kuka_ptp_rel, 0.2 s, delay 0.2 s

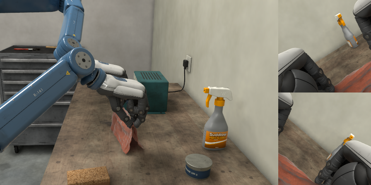R joints 43 30 -50 111 23 -68 40, 774 -27 111, 24 14 -96, 90 33 27, 0, tips 21 53 177, 34 70 178, 8 71 178, -15 61 80, -31 60 72. L joints 97 40 -120 124 23 -77 115, 721 151 111, 30 0 -95, -94 -17 -29, 0, tips 21 -57 177, 34 -67 177, 9 -73 178, -14 -61 79, -31 -59 72. Torso joints 468. Camera 762 -856 469, 3 95 -30, 100 -2 4

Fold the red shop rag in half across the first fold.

R: PTP_REL {A1 0.12, A2 -0.31, A3 0.04, A4 -0.31, A5 -1.65, A6 1.14, A7 0.04}
L: PTP_REL {A1 0.58, A2 -0.36, A3 -0.55, A4 -0.39, A5 -1.13, A6 -0.60, A7 0.76}
